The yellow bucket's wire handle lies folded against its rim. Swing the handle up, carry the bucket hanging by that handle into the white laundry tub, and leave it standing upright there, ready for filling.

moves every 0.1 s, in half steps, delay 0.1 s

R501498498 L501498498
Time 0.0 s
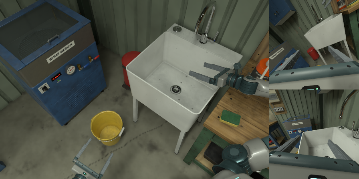C556 R578721425432532566573527563128e695686336 L447770335542518589580538454128e442799205

R501496498 L501496498
R501490498e499492502 L501490498e500492500
R501480498e499482502 L501480498e500482500
R501468496e501472503 L501468498e502470501
R501458496e501462503 L501458498e502460501
R501448496e499450502 L501448498e500450500
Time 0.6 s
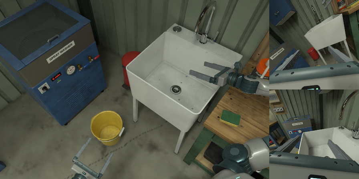C556 R578718425432532566573527562128e695684336 L447767335542518589580538454128e442797205

R501438498e496440499 L501440498e497444501
R501430498e493430496 L501432498e495440502
R501430498e495432496 L501432498e497440503
R501436498e498438499 L501436498e499442502
R501442498e501444504 L501442498e500444500
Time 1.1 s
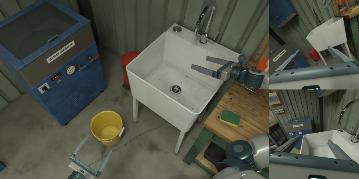C556 R578706425432532566573527562128e695672335 L447755335542518589580538454128e441786205

R501444498e501446504 L501442498e502444501
R501442496e501446504 L501442498e500444500
R499440496e499444502 L499440497e500442500
R501442496e499446502 L501442498e500444500
R501440498e499442502 L501442498e500444500
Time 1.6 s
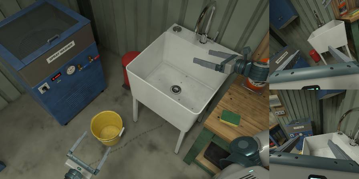C556 R578695425432532566573527562128e695660335 L447744335542518589580538454128e441774205

R501442498e501446504 L501444498e502446501
R501440498e499442504 L501440496e500444500
R501442496e501446504 L501442496e502444501
R501440496e499444502 L501440496e500442500
R501438496e499442502 L501440498e499442502
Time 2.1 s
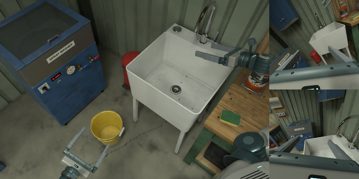C556 R578683425432532566573527562128e694649335 L447732335542518589580538454128e441763205

R501440498e499444504 L501442498e499444502
R501440498e499444504 L501442498e499444502
R501442498e499444504 L501442498e499444502
R501442496e499444504 L501440498e499444502
R501442496e499446504 L501442498e500444500
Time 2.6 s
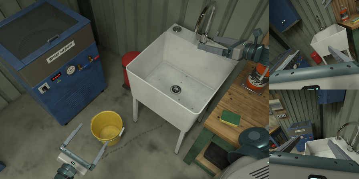C556 R578672425432532566573527562128e694637335 L447721335542518589580538454128e441751205

R501444496e501448504 L501444498e502446501
R501444498e501448504 L501444498e502446501
R501444498e501448504 L501444498e502446501
R501442498e501446504 L501444496e500444500
R501440496e499444502 L501442496e500444500
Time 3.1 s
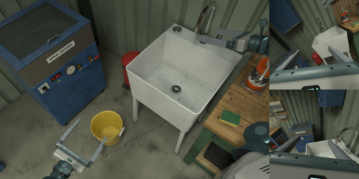C556 R578661425432532566573527563128e695626335 L447710335542518589580538454128e441740205

R499442496e499444504 L501442496e500444500
R499446496e502450507 L499446497e502446501
R499456496e504462512 L499456497e504452499
R501468498e505474510 L501468498e504464499
R501478498e504484508 L501480498e504478499
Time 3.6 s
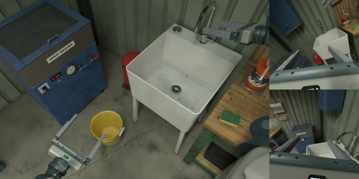C556 R578650425432532566573527562128e695615335 L447699335542518589580538454128e441729205

Re501492504
hold
R501496496
hold
hold
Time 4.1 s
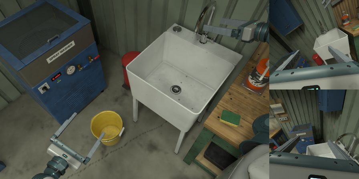C556 R578648425432532566573527563128e695614336 L447697335542518589580538454128e442726205

hold
R500498500499500502500
R499498502496502505500
R497498508492502510500
R494498511489504515500e499512521
R492500516485504520500e500516525
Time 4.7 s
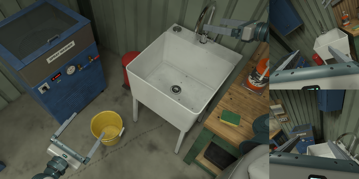C556 R578648425432532566573528562128e695615337 L447697335542518589580538454128e442726205

R491500520481506525500e500522530
R489502526478506528500
R485502531472508533500
R482506534469508536500e495540551
R478508539465510541500e493544557
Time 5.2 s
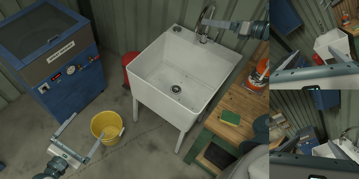C556 R576648430429529564569547555128e695619342 L447697335542518589580538454128e442726205

R475510542459510545500
R470510545456510548500
R465512547453510552500e485558569
R460516550448510552500
R455518552445510555500
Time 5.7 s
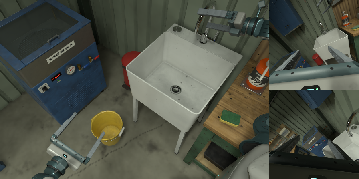C556 R570651439425525561551581530128e693629354 L447697335542518589580538454128e442726205

R450522553441510556500e467564579 L501498496
R442524552438508557500e462564580
R436526552434508558500e453564583
R428528551431506559500e448568584
R419530551429506558500e439566585
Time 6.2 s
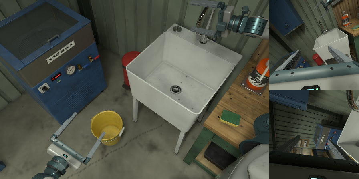C556 R559656451420520556516598488128e687641369 L447697335542518589580538454128e442726205

R414532549428506558500
R405534544426506557500
R397534541422504556500
R390532537420502555500
R386532531418502554500
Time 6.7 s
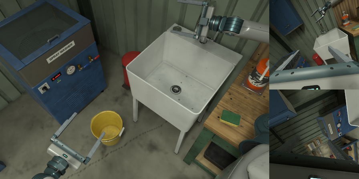C556 R541663460415515550478577440128e673654386 L447697335542518589580538454128e442726205

R380532524419502553500e401552572
R375530519420500549500e395546568
R369528512421498547500e390538564
R366524507419498544500e385536558
R363522500420498542500e383532553
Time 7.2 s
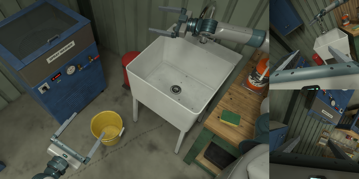C556 R519670466411511543461527412128e654664399 L447697335542518589580538454128e442726205

R363520493421496539500
R361518486422496537500
R363512481425496534500e378524535
R365512475426496530500e380516529
R369508470430494527500e382508523
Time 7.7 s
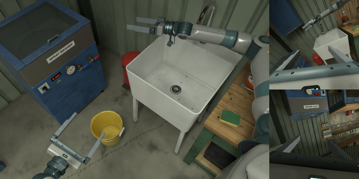C556 R488675465406508534465460415128e630670408 L447697335542518589580538454128e442726205

R372506465432494525500e386506518
R376502462435494524500e385504514
R381500459440496522500e389504509
R388496457443496519500
R395494456445496517500
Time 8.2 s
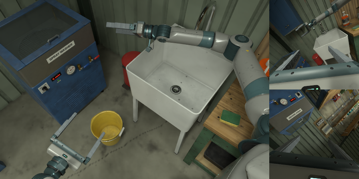C556 R462677458404507527479420444128e608671411 L447697335542518589580538454128e442726205

R403494456450494517500
R409492456453494514500
R417492457458496513500
R425490460461496510500e424488493
R433492460465496509500e433488492
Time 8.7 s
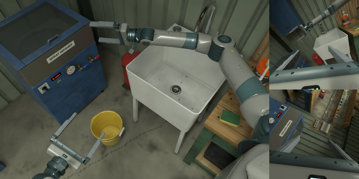C556 R442676450402505521490404475128e590671411 L447697335542518589580538454128e442726205

R442490465470496507500e439480492
R452492467475498506500e447486495
R460492469479498506500
R468492476484498505500
R474492478486498504500
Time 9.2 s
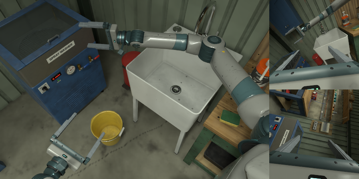C556 R431675444402505518494400495128e580669409 L447697335542518589580538454128e442726205

R486494487
R493498489496500501500
hold
hold
hold
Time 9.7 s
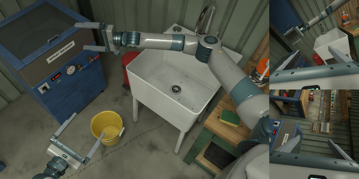C556 R427674441401504517496400502128e576669408 L447697335542518589580538454128e442726205

hold
hold
R503496497
R504496495
R506494494
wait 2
R501498496
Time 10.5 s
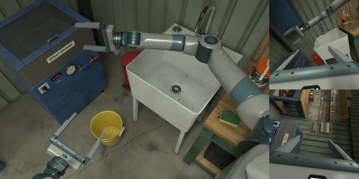C556 R427674441401504517496400502128e577669409 L447697335542518589580538454128e442726205

hold
hold
R499506491496500499500
R495516484492502497500
R489534475486504497500
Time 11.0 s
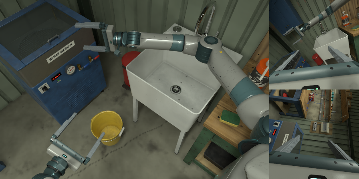C556 R427674440402505517496400503128e577669408 L447697335542518589580538454128e442726205

R483550464480506495500
R477570456473508493500
R473586449467510493500
R469602441461512491500
R470614439456516491500
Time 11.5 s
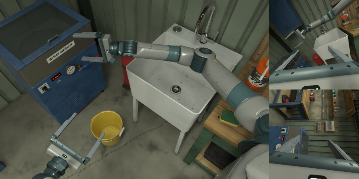C556 R422687433403513520491402520128e573683405 L447697335542518589580538454128e442726205

R470620439455518491500
R472626440455520491500
R476630441455520491500e450598430
R480632442456520491500e454590429
R485634446456522493500e459584429
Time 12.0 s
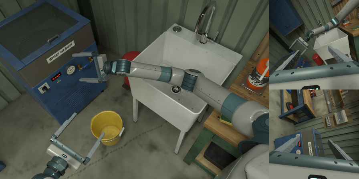C556 R416712420407527525489415551128e564706393 L447697335542518589580538454128e442726205

R490636450456522493500e459588416
R495640452456524493500e461594404
R503642454456524493500e462598390
R514644460458526494500e465596385
R522644467458526494500e472588383
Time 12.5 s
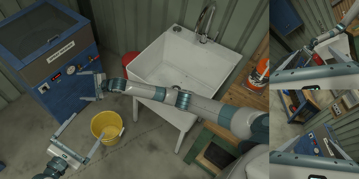C556 R415740411413540528495435576128e557724376 L447697335542518589580538454128e442726205

R534644474459526497500e480580385
R545644479459526497500e489570397
R560640486461528497500e498564400
R570634492461528495500e508556414
R585624497463528496500e514552416
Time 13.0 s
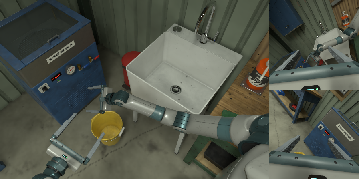C556 R422769406420551530508460591128e555741354 L447697335542518589580538454128e442726205

R598614504463528496500e526548431
R611600508463530496500e532546431
R621588512465530497500e536542436
R625570513467530497500e541538442
R623556512469528498500e531532439
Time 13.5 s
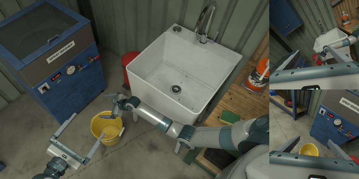C556 R443791408427562530525484595128e561751339 L447697335542518589580538454128e442726205

R611538510473524497500e526526448
R596526510479520499500
R572516506485516499500
R551508505490512499500e506506477
R531502502
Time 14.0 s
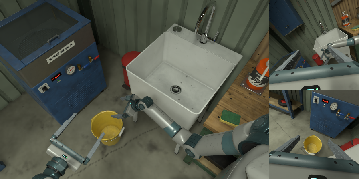C556 R462799410432567530540499592128e568757329 L447697335542518589580538454128e442726205

hold
R506500500
hold
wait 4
R501498503
hold
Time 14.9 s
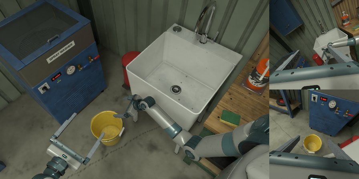C556 R465799410433568530541500591128e568757327 L447697335542518589580538454128e442726205

R501498503
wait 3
R503504499e495504502 L502504501e499506504
R503510499e495512502 L502510501e499514504
R503520499e495522502 L502520501e499524504
R500528500e497530503 L503528499e499532504
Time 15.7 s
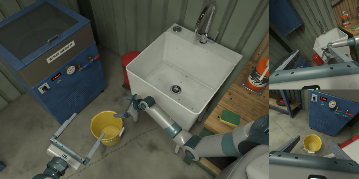C556 R465800410433568530541500591128e568758327 L447697335542518589580538454128e442727205

R500538500e497538503 L504536499e501540504
R500546500e497546503 L504544499e501548503
R502552501e497550503 L504552499e501554503
R503560499e497554503 L502560501e504558501
R503564499e499554504 L502566501e504560501
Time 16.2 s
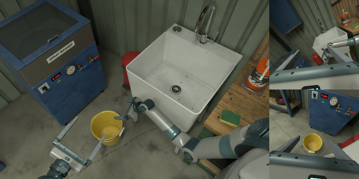C556 R465808410433568530541500591128e568766327 L447705335542518589580538454128e442735205

R503562499e499554504 L502562501e504560501
R502558501e497554503 L504558499e501558503
R502554501e497554503 L504554499e501556503
R502552501e497554503 L503552499e499556502
R503554499e497554503 L502554501e499556504
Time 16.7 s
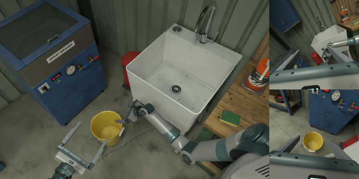C556 R465820410433568530541500591128e568777327 L447718335542518589580538454128e443747204

R503554499e497554503 L502554501e501556504
R503554499e497554503 L502552501e501556504
R502554501e497554503 L503554499e501556503
R502552501e497554503 L503552499e499556502
R502552501e497554503 L504552499e499556502
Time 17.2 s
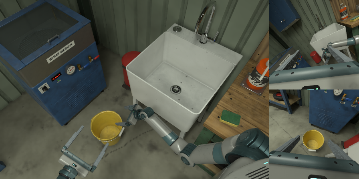C556 R465832410433568530541500591128e568788327 L447729335542518589580538454128e443758205

R500554500e497554503 L504554501e499556502
R502554501e497554503 L502554501e499556504
R503552499e499554504 L502554501e499556504
R503550499e499554504 L503552499e499556504
R503554499e499554504 L503554499e501556503
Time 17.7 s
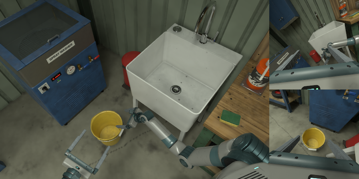C556 R465843410433568530541500591128e568800327 L447741335542518589580538454128e443769205

R502556501e497554503 L503554499e501556503
R502556501e497554503 L502554501e501556503
R500552500e497554503 L502552501e499556504
R500550500e497554503 L502550501e499554504
R500552500e497554503 L503554499e499556502
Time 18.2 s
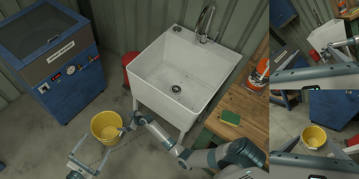C556 R465854410433568530541500591128e568811327 L447752335542518589580538454128e443780205

R502552501e497554503 L503552499e499556502
R503556499e497554501 L504556499e501558503
R503554499e497554501 L504552501e501556503
R501552498e499554502 L504550501e499554504
R500552500e499554504 L502552501e499554504
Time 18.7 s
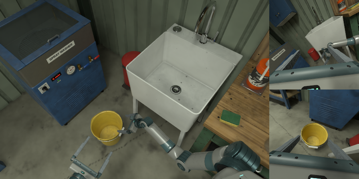C556 R465865410433568530541500591128e568822327 L447763335542518589580538454128e443792205

R500552500e499554504 L503552499e499556502
R502552501e497554503 L503554499e499556502
R502554501e497554501 L503556499e501558503
R502552501e497554501 L502554501e499556502
R503554499e499554502 L502554501e501556503
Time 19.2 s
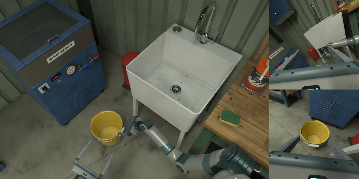C556 R465876410433568530541500591128e568833327 L447774335542518589580538454128e442803205

R501552498e499554502 L502550501e499554502
R501554498e499554502 L503552499e499556502
R500554500e497554503 L503554499e499556502
R502554501e497554503 L503554499e499556502
R502550501e497554503 L502552501e499556504
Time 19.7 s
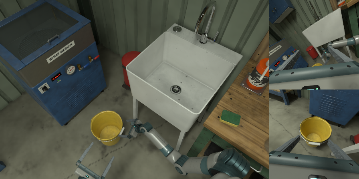C556 R465888410433568530541500591128e568844327 L447785335542518589580538454128e442814205

R502546501e497554501 L502546501e498554506
R500540500e497554501 L502538501e496550507
R500532500e497544503 L502530501e496540505
R500522500e499530504 L503522499e497528503
R500514500e499516502 L503514499
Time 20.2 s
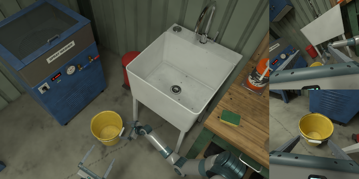C556 R465897410433568530541500591128e567855327 L447795335542518589580538454128e442824205

R502506501
hold
hold
R506506500500500500496
R511516499
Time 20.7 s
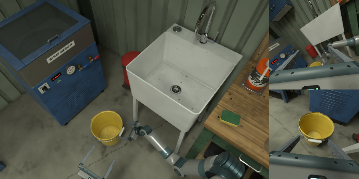C556 R465899410433568530541500591128e567857328 L447796335542518589580538454128e442826205

R518528502
R523536501
R522540503
R517538506
R506536508
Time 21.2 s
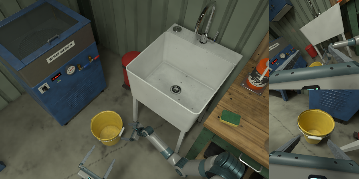C556 R468904411433568530541500591124e570858327 L447797335542518589580538454128e442826205

R496536511
R483536513
R474538514
R464540517
R462540519
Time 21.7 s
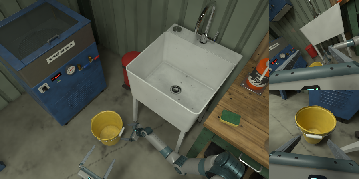C556 R466913413433568530541500591124e569857330 L447797335542518589580538454128e442826205

R463536517
R470530515
R475524511
R482516509
R490510505
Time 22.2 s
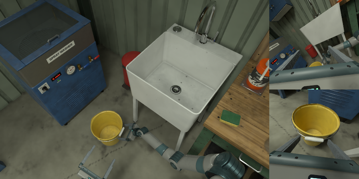C556 R459920416433568530541500591124e562852336 L447797335542518589580538454128e442826205

hold
hold
hold
R500498500498500499462
hold
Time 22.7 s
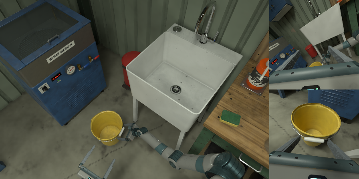C556 R458921417433568530541500591123e560851338 L447797335542518589580538454128e442826205

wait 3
R500498500500500500496
hold
hold
R500488500
R500476500e506502502
R497456501
